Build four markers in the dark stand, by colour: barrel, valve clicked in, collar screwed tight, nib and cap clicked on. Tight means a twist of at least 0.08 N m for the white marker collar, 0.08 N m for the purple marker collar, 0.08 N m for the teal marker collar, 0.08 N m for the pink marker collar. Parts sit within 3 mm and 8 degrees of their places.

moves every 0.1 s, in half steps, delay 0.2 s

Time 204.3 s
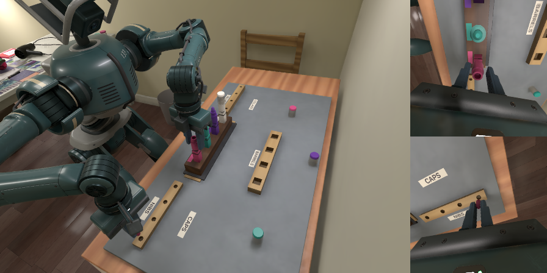C542 R446632321500600500443500418010e371577316 L482620379500600500590500457035e485567453

L500500500500388500500
L500500500501388497500
L500500500501386497500e493484499
L500500500500386500500
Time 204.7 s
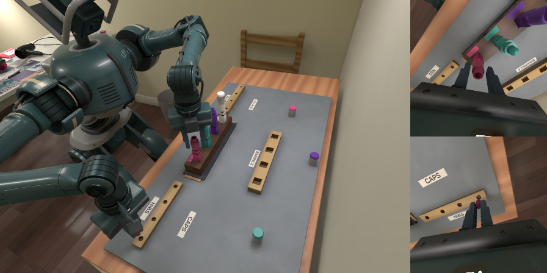C542 R446632321500600500443500418010e371577316 L482620379500600501593500536035e484564454

L498500501500388500500e494486501
L500500500500396500500
L499500498499432498500
L500500500
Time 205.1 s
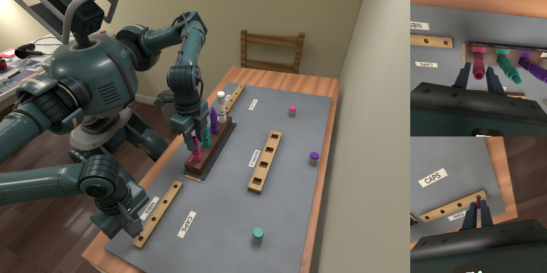C542 R446633321500600500443500418010e371577316 L482620379500600501546499589035e483562453

L500500500500496500500
L500500500500500500478
L500500500
hold
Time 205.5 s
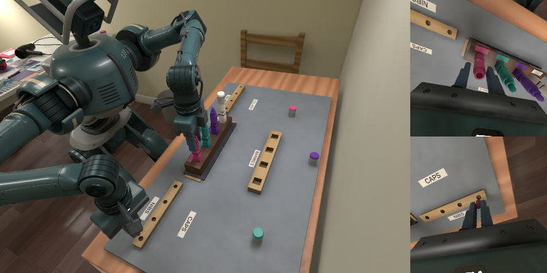C542 R446632321500600500443500418010e371577316 L482620378500600500527500596034e482561453

hold
L500500500500508500500
L500500500501546502500e501502502
L500500500501588502500
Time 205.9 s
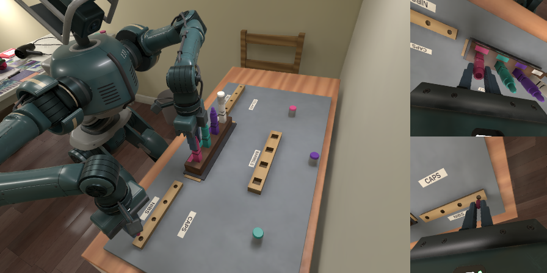C542 R446632321500600500443500418010e371577316 L482620378501600500529499596024e482561453

L500500500500608500500
L501500502500612500500e505512502
L501500502500612500500
L501500502500612500500
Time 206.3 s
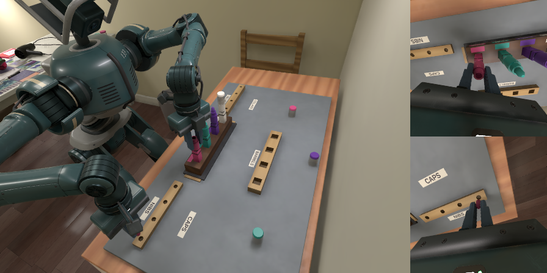C542 R446632321500600500443500418010e371577316 L482620378500600500585500553024e483563454

L501500502500612500500e505512497
L503500501502612499500
L502500499502612499500e500510496
L502500499500612500500
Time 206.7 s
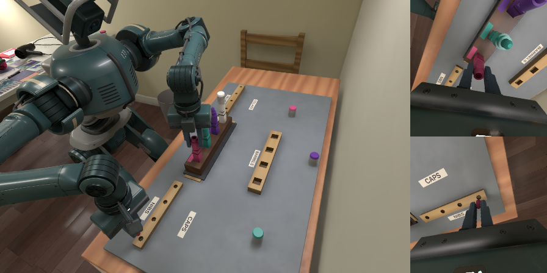C542 R446632321500600500443500418010e371577316 L482620379500600500597500474024e485566454

L502500499500612500500e502510499
L502500499499614498500
L502500499499614498500e502508499
L502500499499612498500
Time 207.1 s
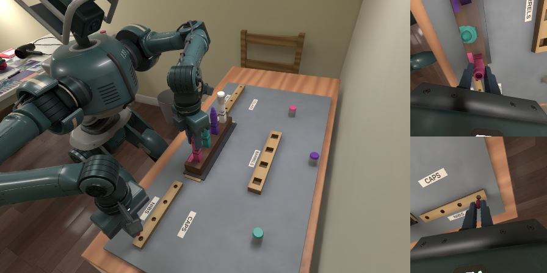C542 R446632321500600500443500418010e371577316 L482620379499600501546501411024e485569453

L502500499498614501500e503506501
L502502499498614501500
L502502499498612501500
L500500500499612498500e501504502
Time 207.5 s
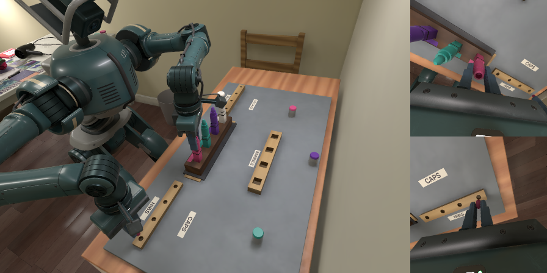C542 R446632321500600500443500418010e371577316 L482620379499600501476501403024e485571453

L500500500499612498500
L502500499500606500500
L502500499500566500500
L502500499500524500500
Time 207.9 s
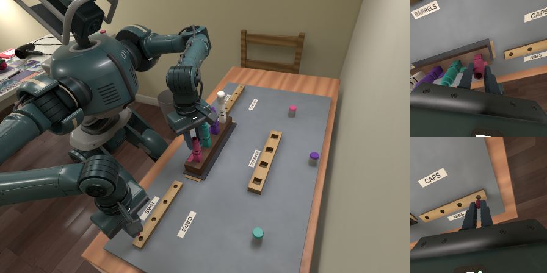C542 R446632321500600500443500418010e371577316 L482620379500600501409500459024e486573453

hold
hold
L500500500499500498511
hold
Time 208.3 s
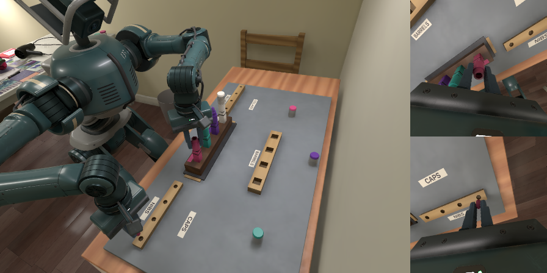C542 R446632321500600500443500418010e371577316 L482620379499600501405500469024e486573453

hold
hold
L500500500500492500500
L500500500500454500500e499490503
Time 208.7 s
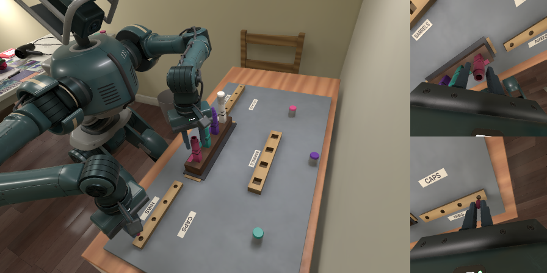C542 R446632321500600500443500418010e371577316 L482620379500600501405500469035e486573453

L500500500500414500500
L500500500499392498500
L500500500499388498500e499490503
L500500500500388500500
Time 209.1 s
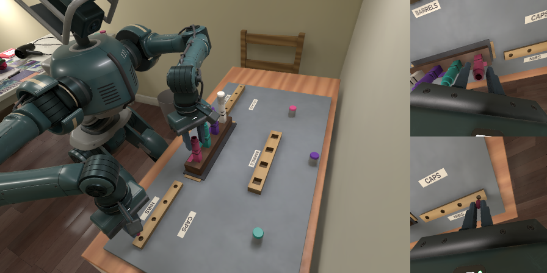C542 R446632321500600500443500418010e371577316 L482620379500600501426500433035e486572453

L500500500500388500500
L500500500500388500500e497490499
L500500500500388500500
L500500500502388499500
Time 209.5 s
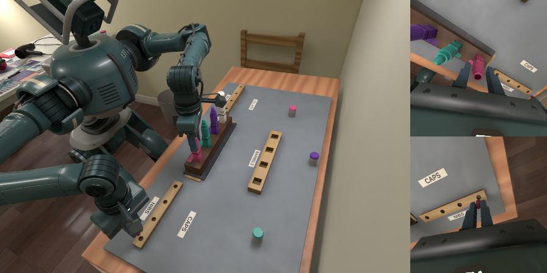C542 R446632321500600500443500418010e371577316 L482620379500600500509500400035e486570454

L500500500502388499500e495486498
L499500498499388498500
L500498500499386498500
L500500500500388500500e496488500
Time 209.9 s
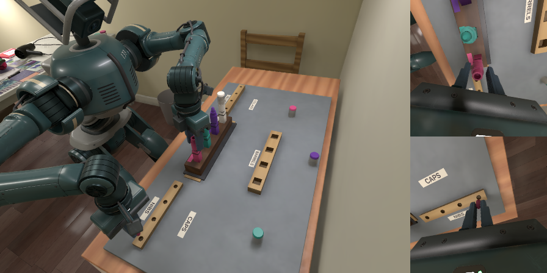C542 R446632321500600500443500418010e371577316 L482620378500600500579500439035e485567453

L500500500500388500500
L500500500500386500500
L501500502500388500500e496484500
L501500502500388500500
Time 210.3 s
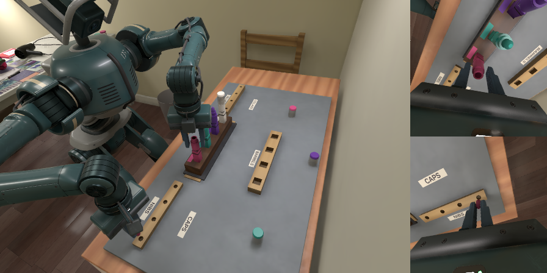C542 R446632321500600500443500418010e371577316 L482620378500600500599500517035e484565454

L497500499500388500500
L500500500502388499500e491486495
L502500499502396499500
L500500500499434498500
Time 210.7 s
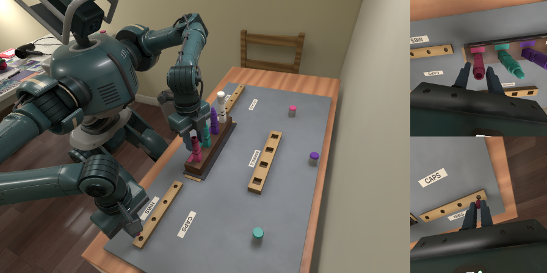C542 R446632321500600500443500418010e371577316 L482620379500600500563500578035e483563454

hold
L500500500500496500500
L500498500500500500478
hold
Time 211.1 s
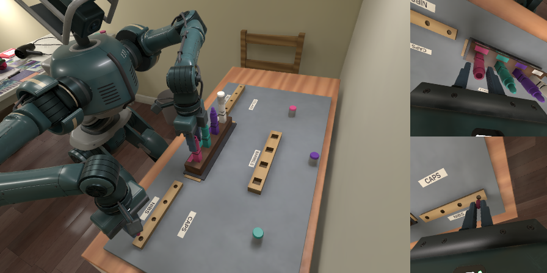C542 R446632321500600500443500418010e371577316 L482620379500600500527500596035e482561454

L500500500
hold
L500500500500508500500
L500500500501546502500e500502500
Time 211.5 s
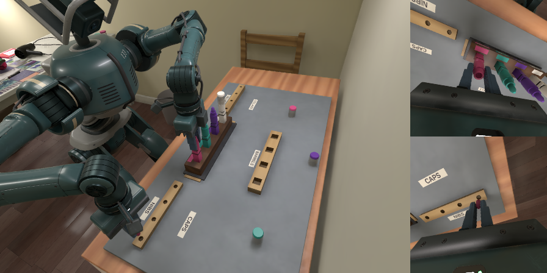C542 R446632321500600500443500418010e371577316 L482620379501600500528500596024e482561454

L500500500501588502500
L500500500500608500500
L500502500500612500500e507516501
L500502500501612502500
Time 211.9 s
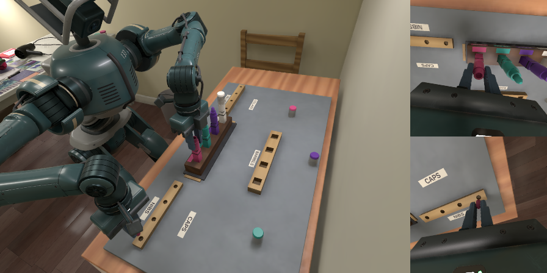C542 R446632321500600500443500418010e371577316 L482620378500600500573500569024e483563454

L501500502501612502500e504512498
L501500502500612500500
L501500502500612500500
L501502502502612499500e502508499
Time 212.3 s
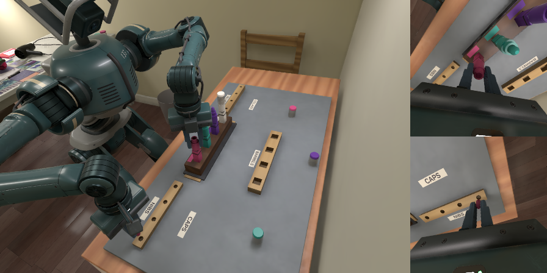C542 R446633321500600500443500418010e371577316 L482620378500600500600500493024e484566454

L500502500502614499500
L502500499500612500500
L502500499500612500500e502510499
L503502501500614500500
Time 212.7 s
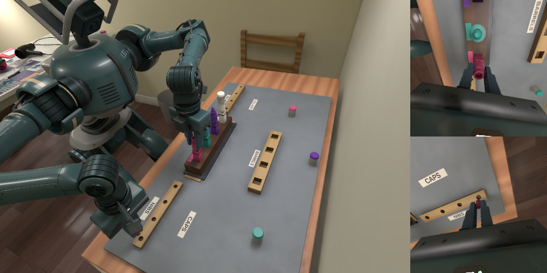C542 R446632321500600500443500418010e371577316 L482620379500600500571500430024e485568454

L502502499499614498500
L502502499500614500500e501504502
L502502499500610500500
L502502499498612501500
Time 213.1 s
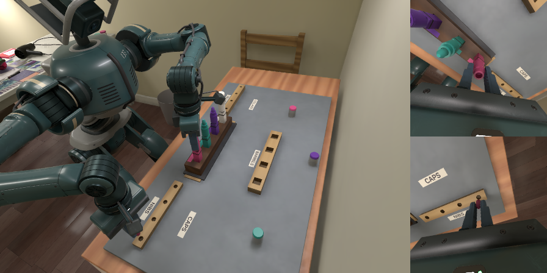C542 R446632321500600500443500418010e371577316 L482620379500600501486501401024e485571453

L500502500498614501500
L500502500500614500500e501508497
L500502500500610500500
L500500500502570499500
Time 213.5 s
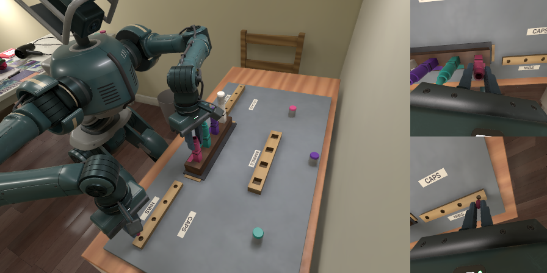C542 R446632321500600500443500418010e371577316 L482620378500600500419500442025e486573453

hold
hold
L501500502500504500500
hold
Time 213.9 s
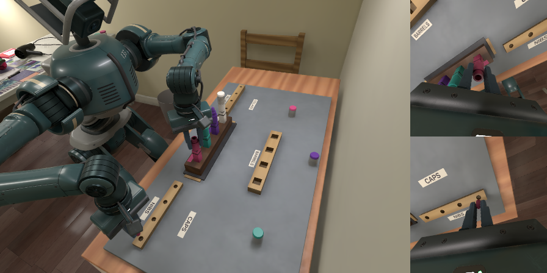C542 R446632321500600500443500418010e371577316 L482620378500600500405500468024e486573453

hold
L501500502500502500513
hold
hold
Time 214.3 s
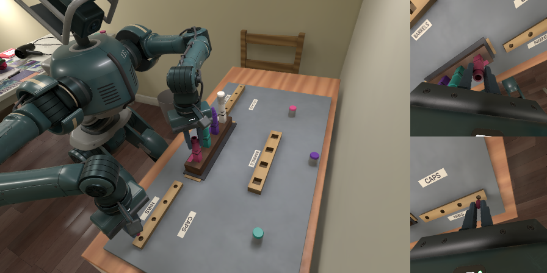C542 R446632321500600500443500418010e371577316 L482620378500600500405500468027e486574453

hold
L497498499
L498484501
R501498502 L500468500e493476494
R509492514500502500500 L502456499
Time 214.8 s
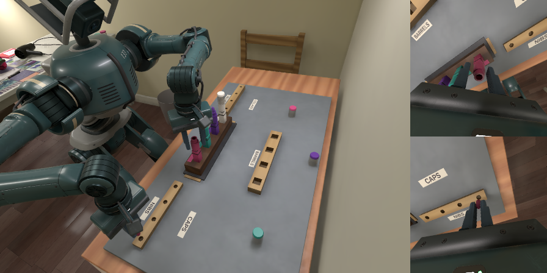C542 R446632321500600500443500418010e371577316 L482620379500600500405500469037e486573453

R519484531 L506452499500500500507
R533472553500502500500 L526464499492496497500
R544464570500504500500 L549482497486490493500
R549458581 L573496497478484490500
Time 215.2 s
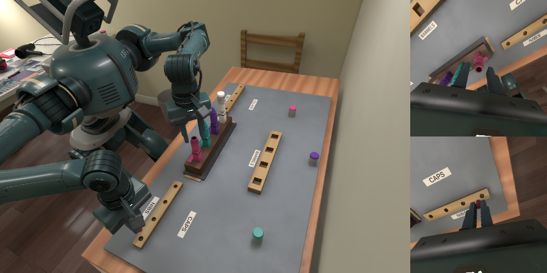C542 R449630325500600500442500418010e376575316 L483611378500600499405500469042e485568454

R550456585500504500500 L588506494474482488500
R553454586500504500500e572458522 L594516494475482483500e526510541
R553454586500504500500e574456527 L596526493475482481500e520510539
R553456586500504500500e572460532 L597528495475482481500
